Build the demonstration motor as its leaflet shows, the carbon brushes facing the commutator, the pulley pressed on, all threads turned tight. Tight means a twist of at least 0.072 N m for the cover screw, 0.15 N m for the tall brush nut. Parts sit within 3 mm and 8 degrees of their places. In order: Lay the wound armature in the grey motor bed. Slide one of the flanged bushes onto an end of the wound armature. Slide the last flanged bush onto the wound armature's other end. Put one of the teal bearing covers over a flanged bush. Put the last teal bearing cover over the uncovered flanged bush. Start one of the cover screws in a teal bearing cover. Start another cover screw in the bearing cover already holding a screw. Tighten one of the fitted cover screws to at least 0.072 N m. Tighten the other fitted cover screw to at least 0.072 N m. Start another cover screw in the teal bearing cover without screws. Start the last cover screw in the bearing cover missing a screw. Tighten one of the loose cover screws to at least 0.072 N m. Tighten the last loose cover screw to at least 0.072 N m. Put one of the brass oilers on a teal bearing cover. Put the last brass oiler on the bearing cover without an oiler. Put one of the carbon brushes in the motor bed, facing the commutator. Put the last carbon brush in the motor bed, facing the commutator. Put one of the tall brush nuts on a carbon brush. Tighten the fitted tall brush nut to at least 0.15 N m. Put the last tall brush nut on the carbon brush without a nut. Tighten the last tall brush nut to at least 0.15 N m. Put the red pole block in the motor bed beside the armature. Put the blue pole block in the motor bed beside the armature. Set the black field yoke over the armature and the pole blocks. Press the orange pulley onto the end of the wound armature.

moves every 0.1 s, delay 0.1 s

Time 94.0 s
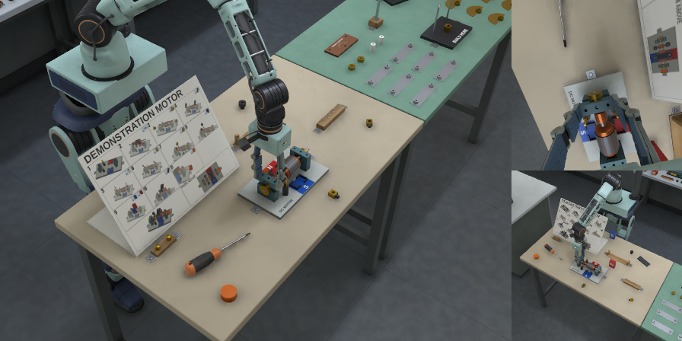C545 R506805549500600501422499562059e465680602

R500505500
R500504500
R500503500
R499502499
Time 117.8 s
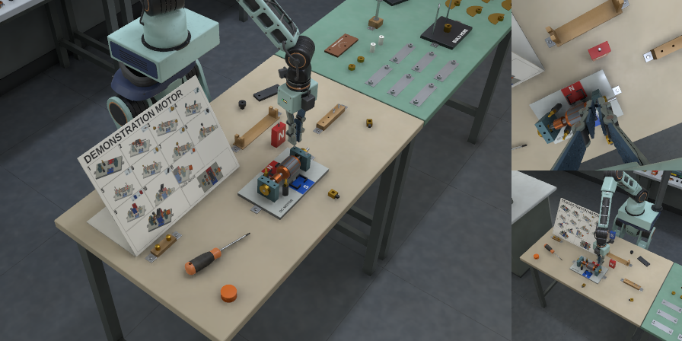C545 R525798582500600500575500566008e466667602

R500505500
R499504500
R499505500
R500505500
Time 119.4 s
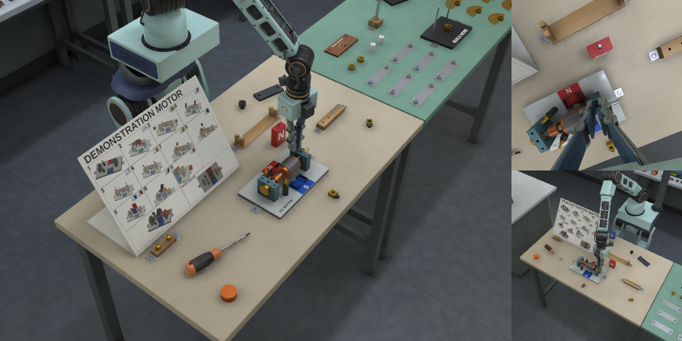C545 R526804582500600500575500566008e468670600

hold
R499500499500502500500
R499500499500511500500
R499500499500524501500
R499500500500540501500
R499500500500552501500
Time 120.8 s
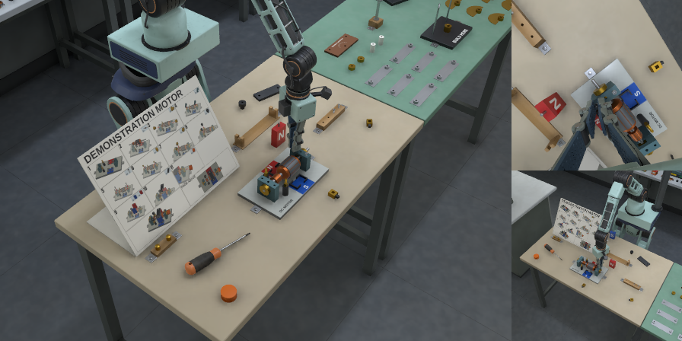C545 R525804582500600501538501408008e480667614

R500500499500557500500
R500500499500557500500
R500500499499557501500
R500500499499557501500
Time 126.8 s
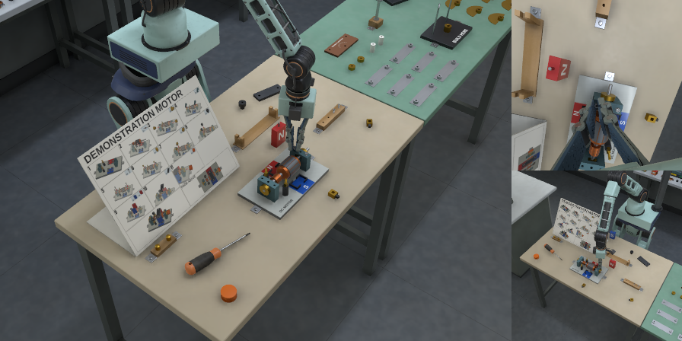C545 R525804582500600501596500471008e475668608

R500500500499558501500
R500500500500557501500
R500500500500558500500
R500500500500558501500
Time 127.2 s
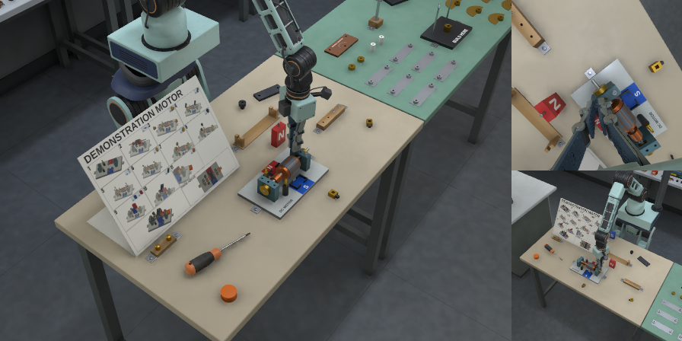C545 R525804582500600501538501408008e481667615

R500500500500557501500
R500500500499557501500
R500500500500558501500
R500500500500557500500
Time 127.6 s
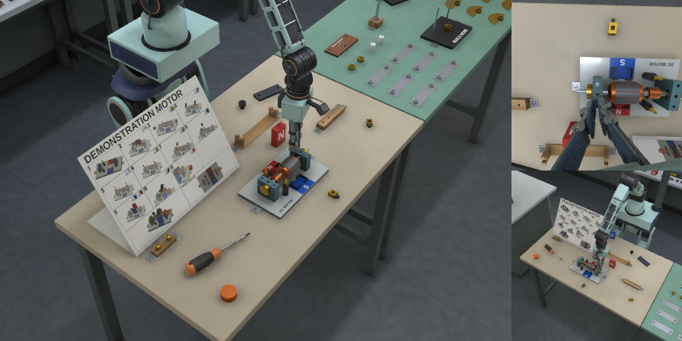C545 R525804582500600501453501412008e486667622

R500500500500557500500e515505520
R500500500500558501500
R500500500500557501500
R500500500500557501500
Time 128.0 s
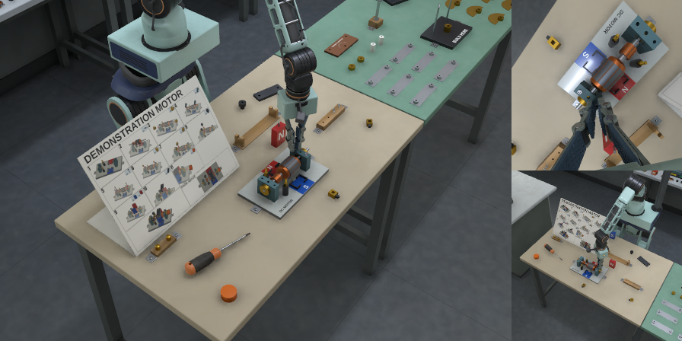C545 R525804582500600501402500480008e493669630

R500500500500557501500
R500500500500557501500
R500500500500559501500
R500500500500559501500
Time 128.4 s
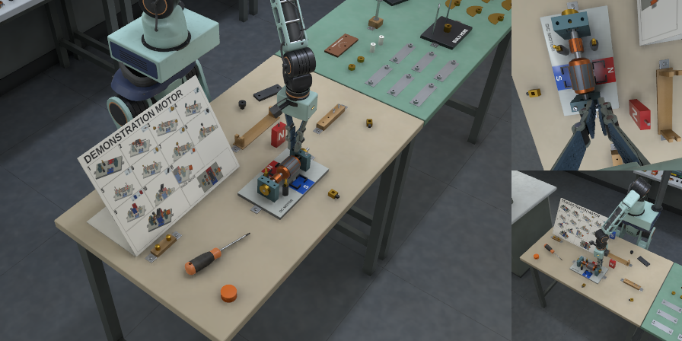C545 R525804582500600501422500562008e498672637

R500500500500558501500
R501500500500558500500
R501500500500557500500
R501500500500554500500
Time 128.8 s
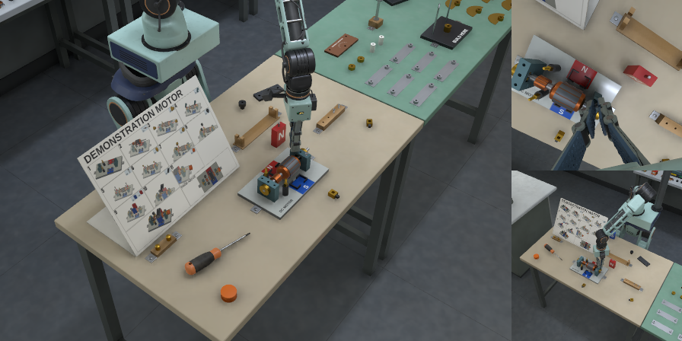C545 R525804582500600501499499600008e503677644

R501500500500534500500e508510510
hold
hold
R501500500500500500500
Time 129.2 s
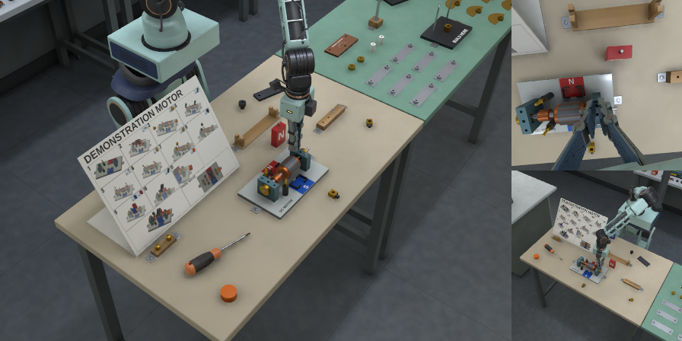C545 R525804582500600501549499587008e506681648

hold
hold
R501499500500487500510
R501499500500474500508
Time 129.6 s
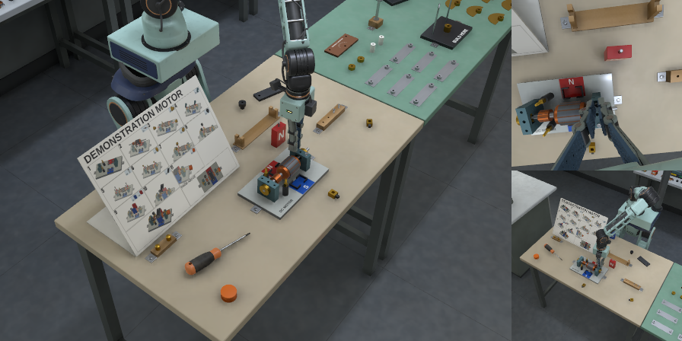C545 R525804582500600501550500587008e507681648

R500499500500459500500
R499500500501447500500
R499499499501443500500
R500500500500442500500
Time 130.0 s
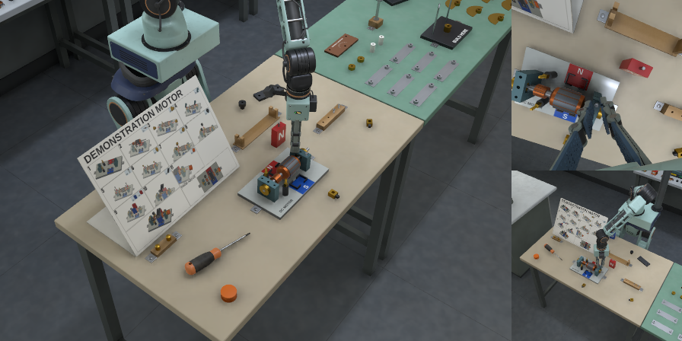C545 R526804582500600501494499600016e503677644

R500500501500443500500
R500500500500442500500e489491485
R500500499500443499500
R500500500501443499500
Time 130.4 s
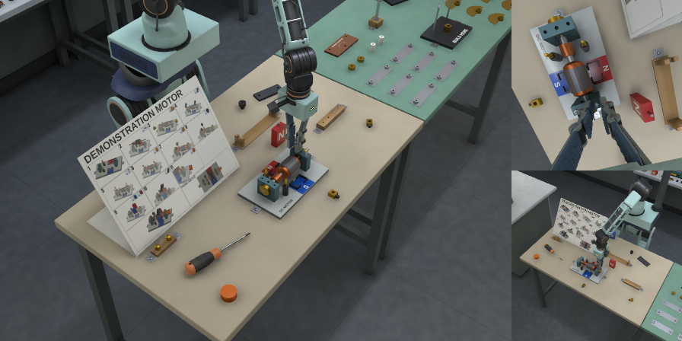C545 R525804582499600500419499558016e498672637

R499500500501442500500
R500500500500443500500
R500500500500443500500
R499500500500443500500
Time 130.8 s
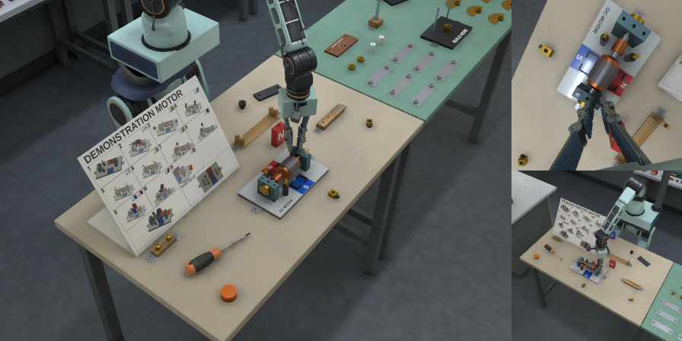C545 R525804582500600501407500464016e490668627

R500500500500443500500
R500500501501442500500e489498486
R500500500501442500500
R500500500500442499500
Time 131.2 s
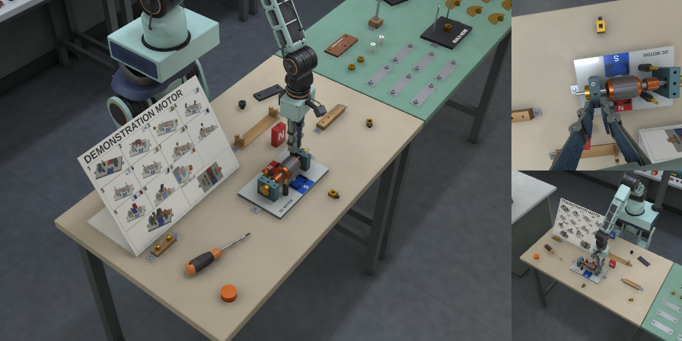C545 R525804582499600501458500409016e487667622

R500500500500444499500
R500500500500442500500
R500500500500443500500
R500500500501443500500
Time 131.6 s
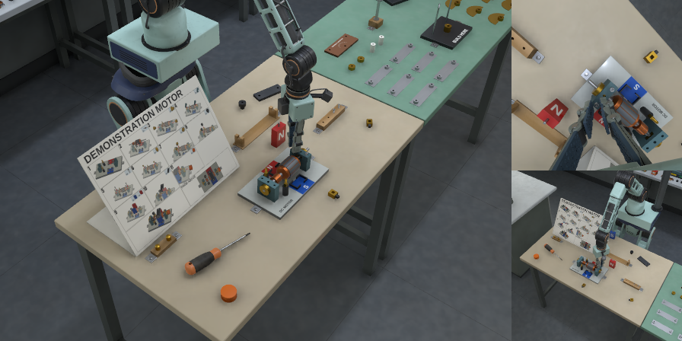C545 R525804582500600500544501410016e481667615

R500500500501443500500
R500500500500442500500
R500500500500442499500
R500501500501442499500
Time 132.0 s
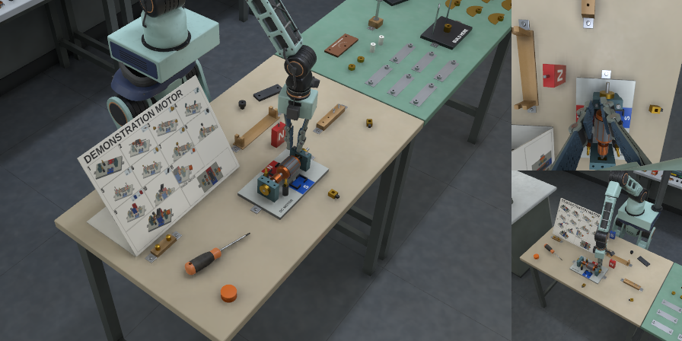C545 R526804582499600500599501487016e473668606

R499501500501443500500e489505485
R500501500500447500500
R500501501500467500500
R499501500500489500500
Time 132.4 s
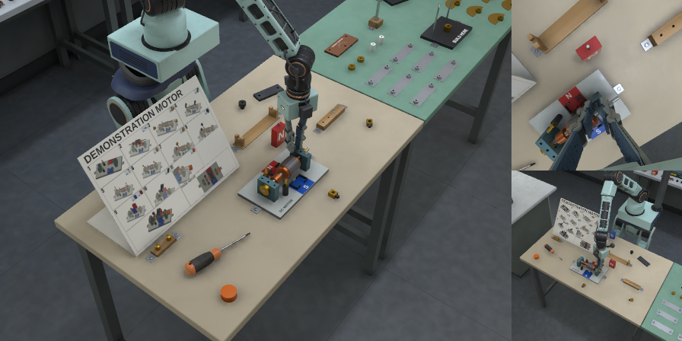C545 R526804582499600501581500558016e470670601

hold
R500501500
R500501500500503500492
R500501500500512500484
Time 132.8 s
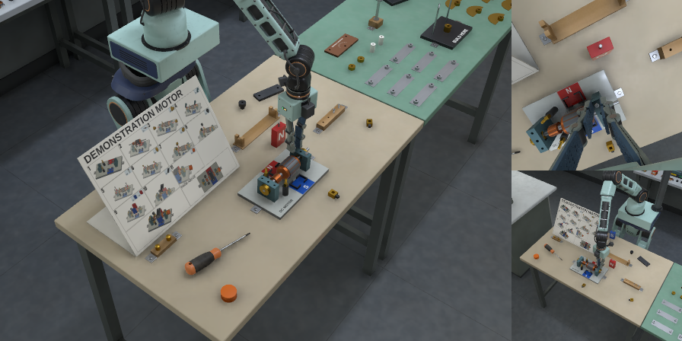C545 R525804582499600500575500566016e469670600

R500501500500524500500
R500501500500540500500
R500501500500552500500
R500501500500557501500
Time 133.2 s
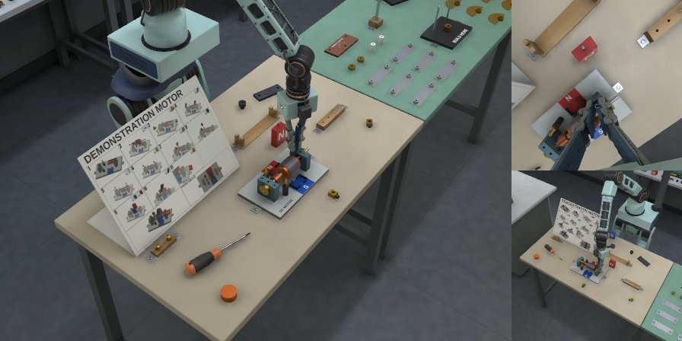C545 R525804582500600501594500535008e471669603

R500501500500557501500
R500501500500558501500
R500501500500558501500
R500501500500557501500
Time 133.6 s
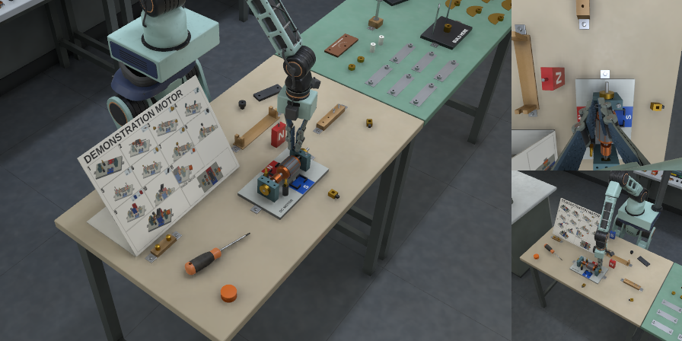C545 R526804582500600501587500450008e477667609

R500501500500558501500
R500501500500557501500
R499501500500558501500e516501519
R499501500500558501500
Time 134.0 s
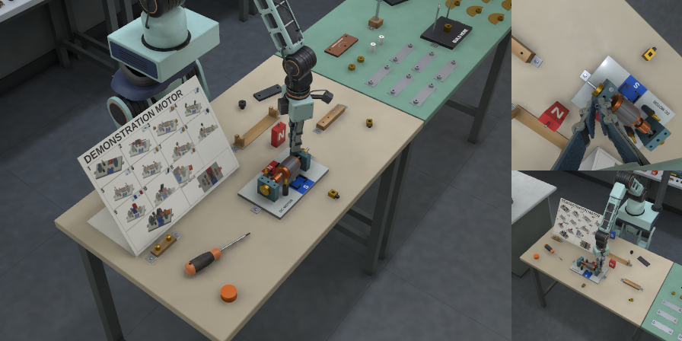C545 R526804582500600501517501402008e482667617

R500501500500558501500
R500501500500558500500
R500501500500558500500
R500501500501557501500
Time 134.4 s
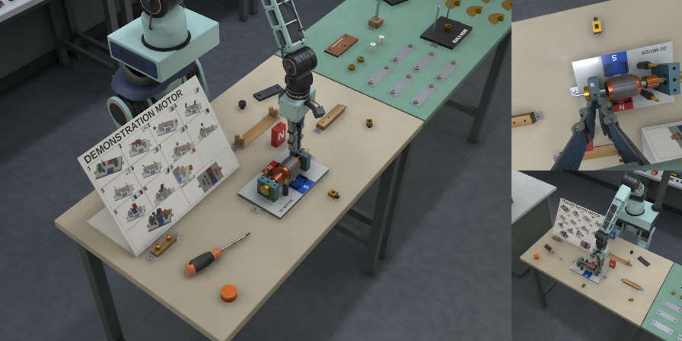C545 R526804582500600500435500424008e488668624

R500501500501558500500
R500501500500559500500
R500501501500558501500
R500501501500557501500e515510520
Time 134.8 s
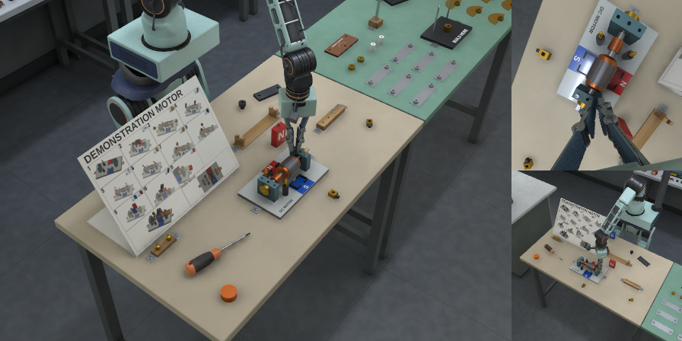C545 R525804582500600501400500503008e494670631

R500501500500556501500
R500501500500558501500
R501501500500557501500
R501501500500558501500
